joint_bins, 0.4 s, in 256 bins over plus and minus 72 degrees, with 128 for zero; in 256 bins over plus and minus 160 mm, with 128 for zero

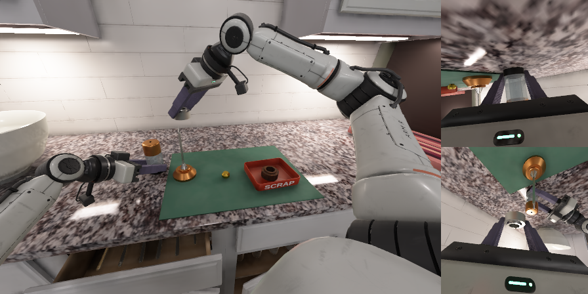R joints 139 67 -110 102 97 -69 23, 557 -325 214, 69 17 -71, -24 97 0, 54. L joints 72 -8 -57 50 82 -49 -34, 619 -238 20, 25 -83 -50, 96 29 0, 52. Torso joints 269. Base. Head -46 29. Camera 133 -65 351, 61 -63 -48, -72 -70 0

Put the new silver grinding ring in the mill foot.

135 129 126 143 127 126 142 81 128 128 128 128 128 128 128 81 128 128 128 128 128 128
